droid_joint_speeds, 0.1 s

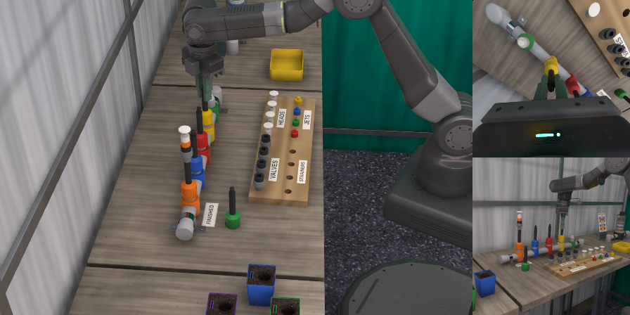R joints -28 45 52 0 82 133, 642 230 150, 0 0 -100, -96 26 0, 14. Torso joints 404. Base. Camera -189 1369 1063, 43 -66 -62, -84 -53 -1

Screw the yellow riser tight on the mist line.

[0.00, 0.00, 0.00, 0.00, 0.00, 1.91, 0.93, 0.000, 0.000, 0.000, 0.00]
